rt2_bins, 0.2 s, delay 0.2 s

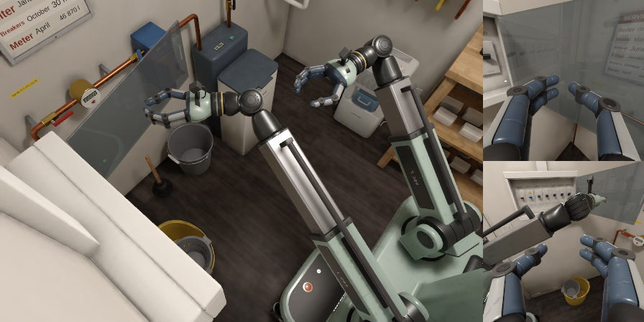R 555 -111 1282, 27 95 -14, 96 -28 0, 50, tips 0 -34 145, 12 33 147, -12 33 147. L 815 194 1309, 72 69 0, 69 -72 0, 13, tips 0 15 146, 12 -14 146, -12 -14 146. Camera 333 435 1951, 30 -37 -88, -77 -64 1

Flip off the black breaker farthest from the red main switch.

0 128 128 128 128 128 128 154 128 128 128 128 128 128 128 128 128 110 137 131 128 128 139 250 128 121 126 128 133 126 128 133 126
